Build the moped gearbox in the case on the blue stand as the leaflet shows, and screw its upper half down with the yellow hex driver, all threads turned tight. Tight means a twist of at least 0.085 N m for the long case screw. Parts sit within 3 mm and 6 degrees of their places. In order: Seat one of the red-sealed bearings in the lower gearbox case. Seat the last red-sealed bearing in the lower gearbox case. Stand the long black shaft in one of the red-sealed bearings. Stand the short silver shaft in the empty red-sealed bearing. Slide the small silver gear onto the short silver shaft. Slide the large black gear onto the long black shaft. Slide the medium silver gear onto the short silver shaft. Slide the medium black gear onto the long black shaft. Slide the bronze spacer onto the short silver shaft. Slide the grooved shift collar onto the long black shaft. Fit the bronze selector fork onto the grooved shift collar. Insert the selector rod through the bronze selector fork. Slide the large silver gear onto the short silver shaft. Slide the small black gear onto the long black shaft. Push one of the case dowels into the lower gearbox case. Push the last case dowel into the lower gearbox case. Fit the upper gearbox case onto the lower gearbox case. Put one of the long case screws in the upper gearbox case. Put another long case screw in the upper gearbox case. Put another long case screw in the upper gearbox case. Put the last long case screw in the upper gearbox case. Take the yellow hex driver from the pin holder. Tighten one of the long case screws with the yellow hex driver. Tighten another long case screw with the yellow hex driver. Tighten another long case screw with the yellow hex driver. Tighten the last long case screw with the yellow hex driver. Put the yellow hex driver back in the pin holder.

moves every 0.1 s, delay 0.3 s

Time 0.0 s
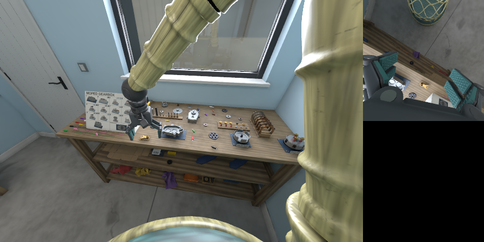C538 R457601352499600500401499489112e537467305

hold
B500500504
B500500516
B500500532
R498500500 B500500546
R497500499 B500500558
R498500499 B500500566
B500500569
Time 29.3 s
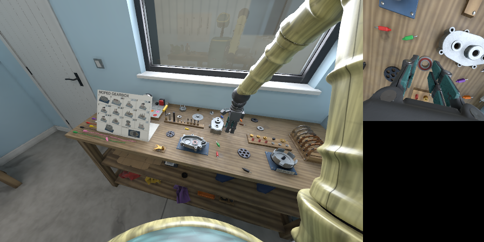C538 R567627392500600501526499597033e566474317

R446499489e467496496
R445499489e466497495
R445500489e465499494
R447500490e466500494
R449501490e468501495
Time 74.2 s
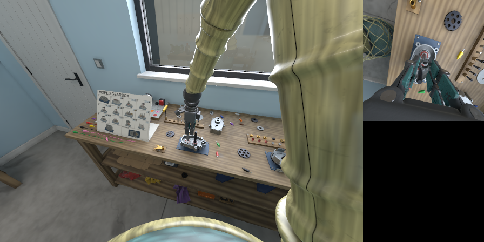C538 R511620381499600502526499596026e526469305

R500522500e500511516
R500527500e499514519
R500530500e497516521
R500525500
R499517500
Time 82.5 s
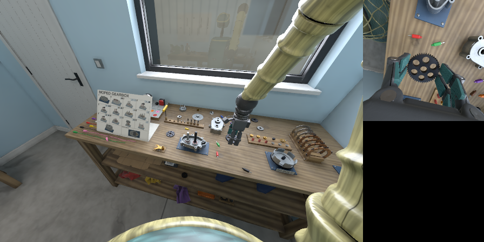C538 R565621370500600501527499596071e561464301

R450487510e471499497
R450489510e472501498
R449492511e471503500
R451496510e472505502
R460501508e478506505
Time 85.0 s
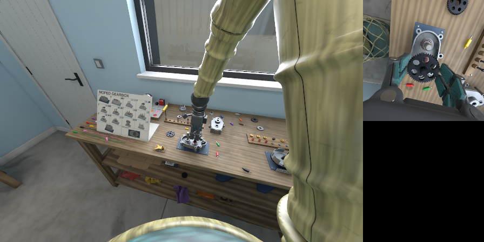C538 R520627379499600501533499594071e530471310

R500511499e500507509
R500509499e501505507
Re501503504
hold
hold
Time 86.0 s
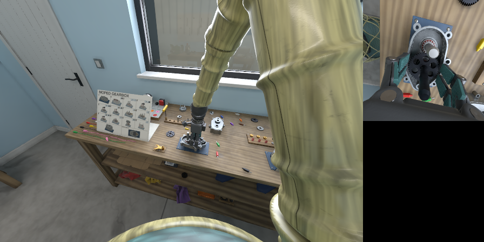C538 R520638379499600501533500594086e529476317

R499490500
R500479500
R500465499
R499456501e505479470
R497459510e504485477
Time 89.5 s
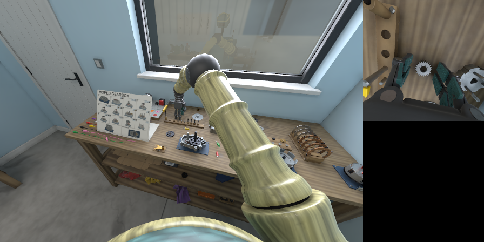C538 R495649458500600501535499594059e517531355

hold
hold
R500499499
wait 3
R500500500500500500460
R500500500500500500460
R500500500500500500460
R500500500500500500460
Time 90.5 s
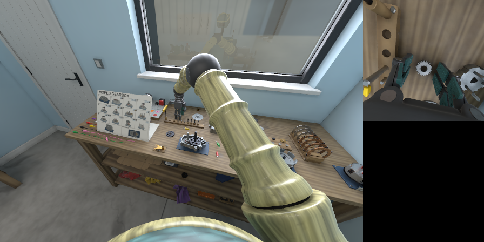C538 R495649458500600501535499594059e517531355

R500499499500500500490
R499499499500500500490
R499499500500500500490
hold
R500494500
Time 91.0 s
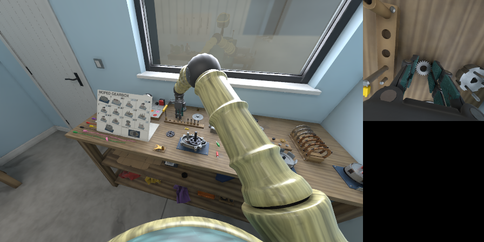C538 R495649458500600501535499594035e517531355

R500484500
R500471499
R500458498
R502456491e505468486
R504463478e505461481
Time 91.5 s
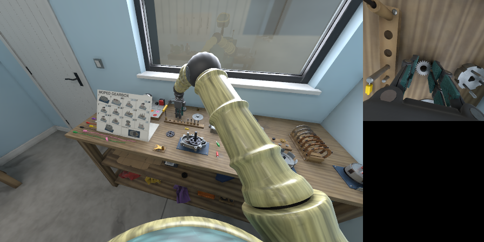C538 R495642458500600501535499594035e517527353

R507474464500499500500e504456475
R508482453500498500500e503454471
R509487447499498500500e503455469
R510488446e504458468
R511489446499498499500e505461468
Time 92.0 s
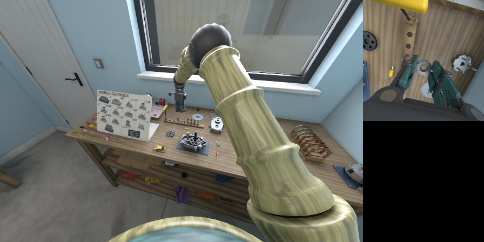C538 R497625447499600502534498594035e519504341

R510489446
R510488446499498500500
R510488446499498500500
R510488446
R510489446499498500500
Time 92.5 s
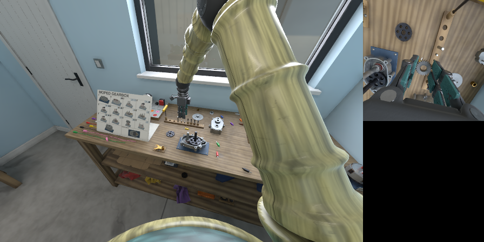C538 R503619415499600502530498595035e521483323

R509491449e510476468
R509496454499499500500e509481474
R507505466498499500500e505490485
R503514482e501500500
R500516494e499505507
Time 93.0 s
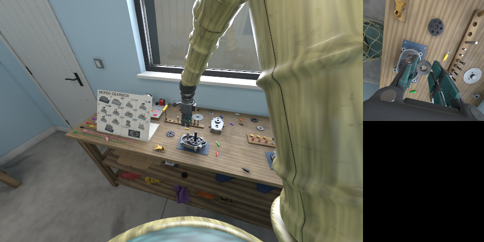C538 R507614389499600503528498596035e525468305

Re499503505
hold
hold
hold
R501503500
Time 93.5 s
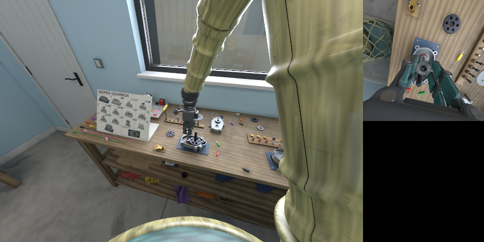C538 R509619382499600501527499596035e525469305

R501505499
R501507499
R500510499
R500514500
R500518500
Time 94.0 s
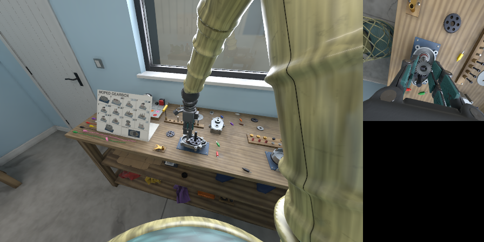C538 R509620382499600501527499596035e524469306

R500522500
R499526500
R499521500
R500514500
R500506499501500500500
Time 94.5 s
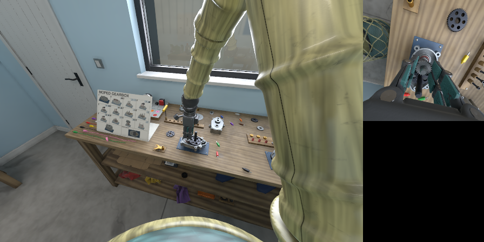C538 R509631382499600501527500596035e523475313

R500502499
hold
hold
R500500500500500500500
hold
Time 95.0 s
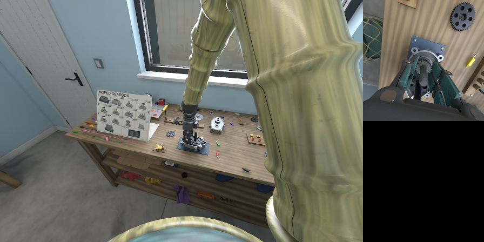C538 R509635382499600502527498596035e522477316

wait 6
R500500500500500500540
R500500500500500500540
R500500500500500500540
R500500500500500500534
hold
hold
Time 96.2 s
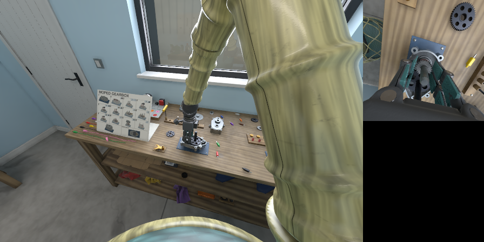C538 R509635382499600502527498596061e522477316

R500497500
R500490499
R500481498499500499500
R500469498
R498462501
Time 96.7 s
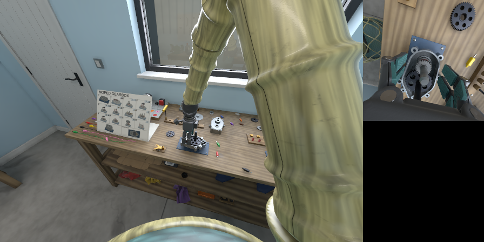C538 R509634382499600502527498596083e522476314

R492465506
R484475513
R474492522e489507506
R466507528
R464516530
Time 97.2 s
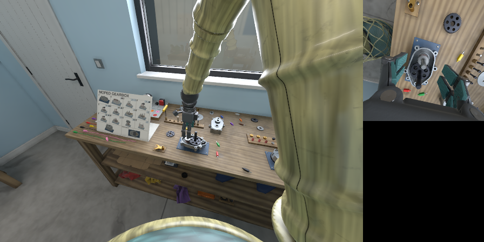C538 R507618384500600501527499596083e520469305

R464520529
R465522528e488527529
R467525526e495527531
R475528522
R482530515
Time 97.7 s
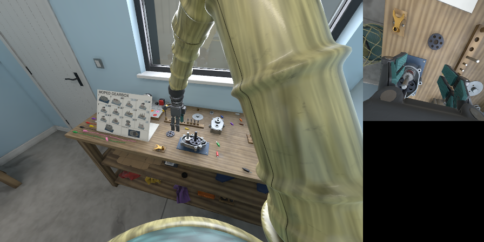C538 R487624400500600500527500596083e511482317

R490527507e500519518
R496522502e510512516
R500512501
hold
R499500499
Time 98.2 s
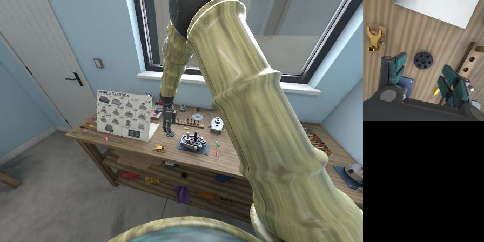C538 R479638407500600500527500596083e509494329

hold
R501503499
R502511498
R501519497
R500522498
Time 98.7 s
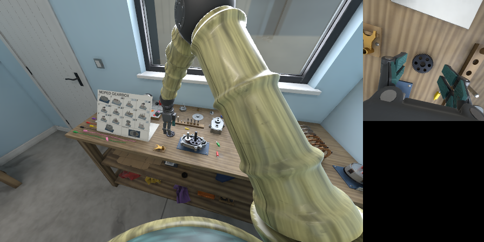C538 R478640407500600501527499596083e509495330

R501518500
R501510500
hold
hold
R500499499500499500460
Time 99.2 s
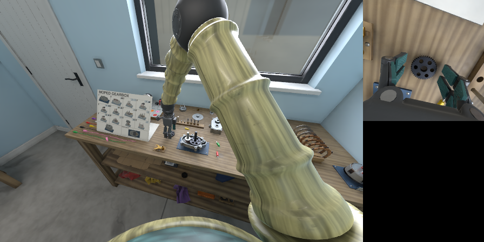C538 R479649406500600501527499596083e508500333

R500500500500499500460
R500500500500500500460
R500500500500500500460
R500500499500500500490
R500500500500500500490
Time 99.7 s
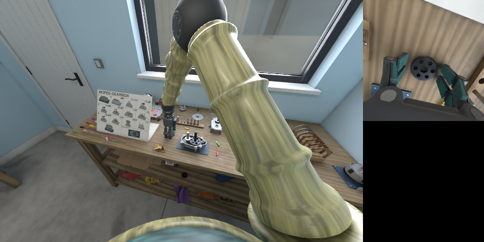C538 R479649406500600501526499596061e508500333

R500500500500500500490
hold
R499497500
R499489500
R500478500
R501466499e509480486
R502458497e512475483
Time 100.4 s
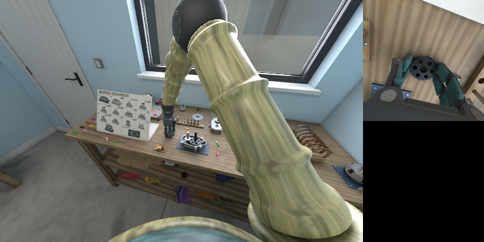C538 R479647406500600501526499596060e508498332

R509457493
R518461488
R528468482
R536473477
R539476474500500500500
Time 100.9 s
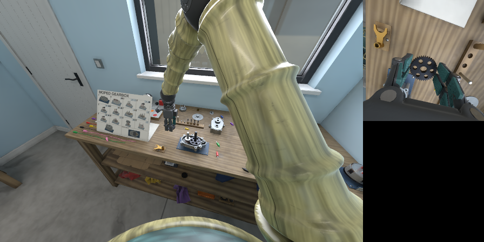C538 R483627404500600501526499596060e514485323

R540478474e530475476
R541482473e531477477
R542487473
R541493474
R537498476
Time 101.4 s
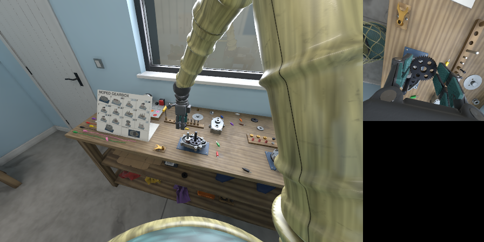C538 R504614390499600502526498596060e530470309

R526504483
R515509491
R505507496
R500502499
hold
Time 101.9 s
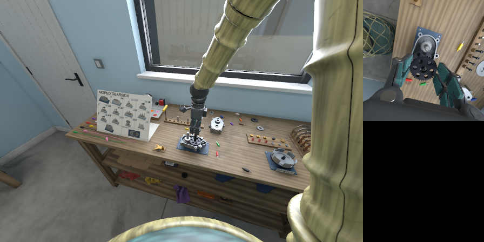C538 R520615379499600502526499596060e539465303

hold
R500502500500498500500
R500505500500497500500
R499507500
R499509500
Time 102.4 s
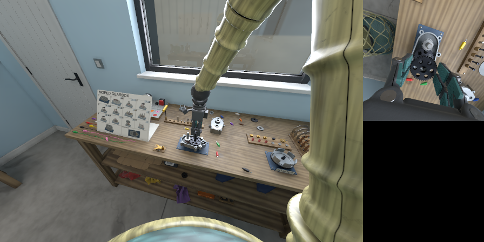C538 R520616379500600501525499597060e539465303

R500514499e502507511
R500520499e501509515
R500526500
R500529500
R500524500
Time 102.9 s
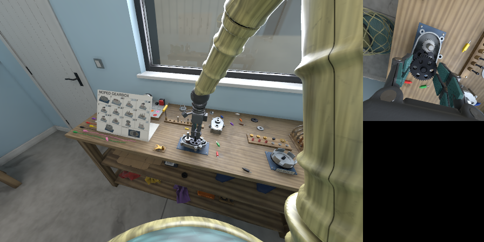C538 R520623379500600502524499597060e539468308

R500516500
R500512499
R500509499
R500505499
hold
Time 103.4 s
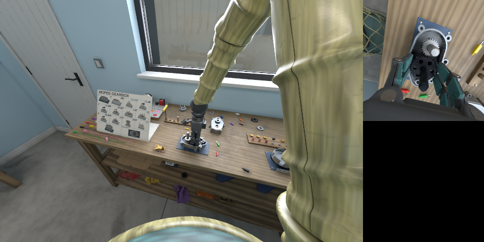C538 R520635379500600502524499597060e536474317

hold
R500500499500500500515
hold
hold
R500500500
R500495500
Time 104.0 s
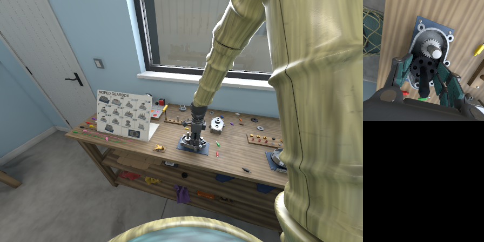C538 R520636379500600502524498597065e536475318

R500485500
R500472500
R500461499e511481474
R500459504500498500500
R502464514500496499500
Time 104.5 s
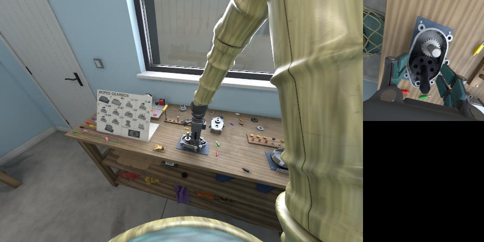C538 R520632379500600502524499597075e537472313

R503477528500492498500
R504491543501488498500
R506502551502486497500
R508506553502485497500e507522532
R506507552503485497500e509523532
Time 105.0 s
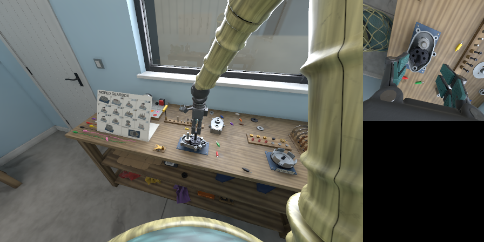C538 R522614390501600503512497599075e542468309

R506509551503486497500e506525532
R506510551502486496500e504526531
R506510552502485496500
R506510553503485496500
R506510552503485496500
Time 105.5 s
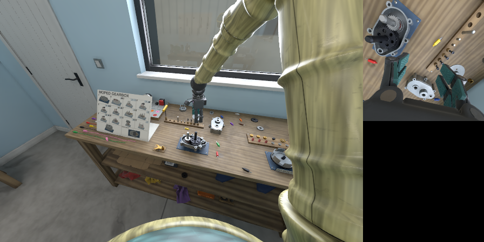C538 R526618416505600506487494599075e546481327

R506510551502485496500
R506510551502485496500e506535529
R506510552502486496500
R507510552502486496500
R506510551502485495500
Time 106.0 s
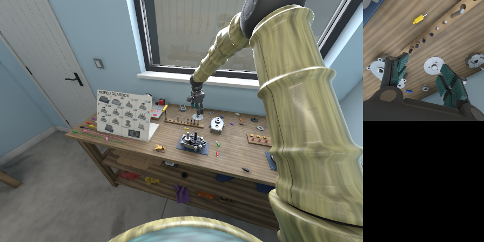C538 R530623444511599511460494591075e548499343

R505510552502485495500
R506513548501487496500
R508518542501490497500
R510521532502493498500
R509521520
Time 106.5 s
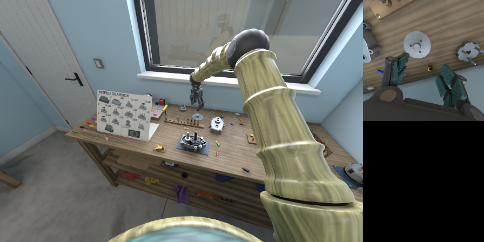C538 R534628472515598516436498577075e548524357

R506515510501499499500
R502507503
hold
hold
hold
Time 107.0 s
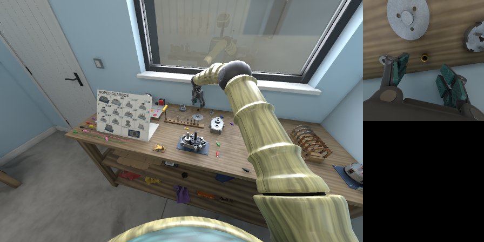C538 R538637484517597517430499571075e548539363

R500506500501500500462e504503502
R500512499
R502517500
R502517502
R502515502
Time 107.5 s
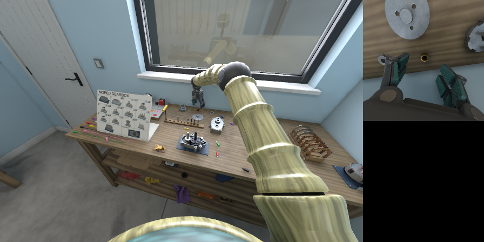C538 R538640484517597518430499571047e549540363

R502512501
hold
R500501500
hold
hold
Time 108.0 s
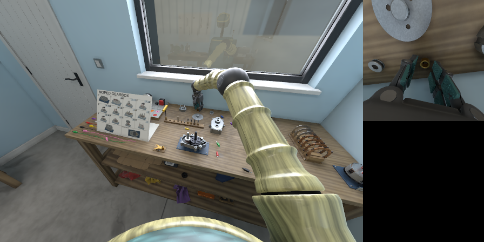C538 R540647485517597518430499571037e548544365

R500499499500500500462
R500499499
hold
hold
hold
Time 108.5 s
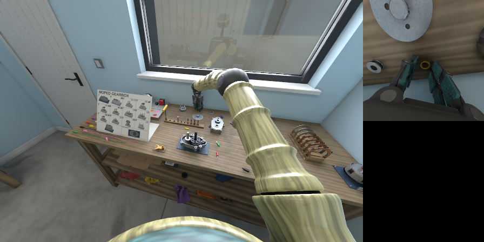C538 R540647485517597518430499571022e549544365

hold
R498494498
R495485496
R492473492
R489462489
R487459482499502500500
